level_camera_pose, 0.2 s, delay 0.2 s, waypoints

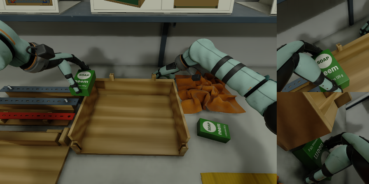R 116 382 448, -1 98 19, -99 -4 14, 76, tips 13 -5 105, 18 84 106, 3 84 105. L -171 245 304, 41 91 1, 1 0 -100, 81, tips 13 11 103, 18 -88 105, 3 -87 105. Base. Head 0 26. Camera 403, 0 70 71, 100 0 0
R529596362499598519401496514076t500500500i500500500m500500500 L457561326541591501501500400081t500500500i500500500m500500500 B500500500 E500500

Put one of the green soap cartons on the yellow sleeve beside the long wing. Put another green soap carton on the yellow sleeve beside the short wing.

R529596362500598519401497515073t500502500i500498500m500498500 L457561326541591501501501400071t500479504i499511503m500509500 E496502
